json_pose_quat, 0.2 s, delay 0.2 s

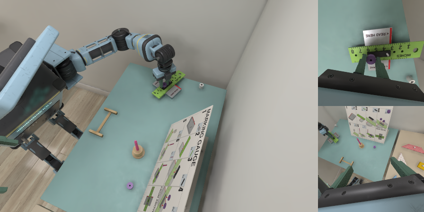R 433 -144 381, 46 45 -76, 69 -72 0, 110. L 487 526 63, 1 0 -100, 46 89 0, 26. Base. Camera 831 -50 862, -30 46 -84, 84 55 0
{"right": {"position": [0.433, -0.144, 0.381], "rotation": [0.129, -0.872, -0.350, -0.318], "gripper": 0.110}, "left": {"position": [0.487, 0.526, 0.063], "rotation": [0.003, 0.239, 0.971, 0.000], "gripper": 0.026}, "base": [0.000, 0.000, 0.000]}

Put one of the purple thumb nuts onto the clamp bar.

{"left": {"position": [0.487, 0.527, 0.053], "gripper": 0.000}}
